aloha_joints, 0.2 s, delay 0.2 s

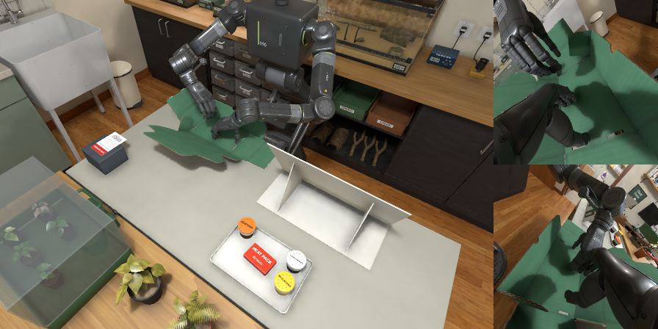R joints 58 28 -44 94 80 -82 -34, 485 -64 890, 0 5 -100, 13 99 5, 45, tips 15 17 124, 21 77 125, 4 77 125, -12 77 122, -28 80 109. L joints 57 26 -52 85 78 -75 -42, 503 55 817, 1 -1 -100, -10 99 -1, 70, tips 16 -3 124, 21 -88 126, 4 -89 125, -12 -90 121, -28 -91 109. Torso joints 250. Base. Camera 1211 633 1660, -55 -37 -75, -57 82 1
[0.989, 0.455, -0.900, 1.484, 1.370, -1.302, -0.729, 0.73, 0.016, -0.003, 0.124, 0.021, -0.088, 0.126, 0.004, -0.089, 0.125, -0.012, -0.090, 0.121, -0.028, -0.091, 0.109, 1.009, 0.493, -0.765, 1.645, 1.402, -1.434, -0.590, 0.47, 0.015, 0.017, 0.124, 0.021, 0.077, 0.125, 0.004, 0.077, 0.125, -0.012, 0.077, 0.122, -0.028, 0.080, 0.109, 0.250, 0.000, 0.000, 0.000]

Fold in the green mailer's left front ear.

[0.978, 0.452, -0.912, 1.469, 1.356, -1.296, -0.737, 0.70, 0.015, -0.006, 0.125, 0.021, -0.089, 0.126, 0.004, -0.088, 0.125, -0.012, -0.090, 0.121, -0.028, -0.091, 0.109, 0.957, 0.460, -0.827, 1.575, 1.316, -1.380, -0.647, 0.48, 0.015, 0.017, 0.124, 0.021, 0.077, 0.125, 0.004, 0.077, 0.125, -0.012, 0.077, 0.122, -0.028, 0.079, 0.109, 0.249, 0.000, 0.000, 0.000]
